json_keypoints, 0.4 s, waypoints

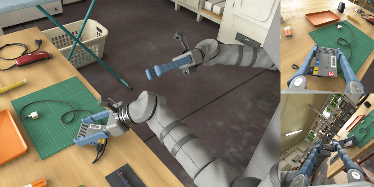R 380 -194 197, 81 59 9, 48 -55 -69, 34. L 606 -103 30, 83 -13 -55, -14 -99 2, 69. Camera 446 449 676, -2 -75 -66, -100 2 2
{"right": {"points": [283.0, -264.8, 186.7, 366.6, -179.5, 216.2, 392.6, -209.3, 178.8]}, "left": {"points": [507.0, -87.0, 95.9, 599.7, -146.7, 31.1, 612.4, -59.0, 29.1]}}

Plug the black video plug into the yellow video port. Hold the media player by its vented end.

{"left": {"points": [506.0, -89.9, 88.0, 599.6, -144.7, 23.2, 611.1, -66.4, 21.9]}}
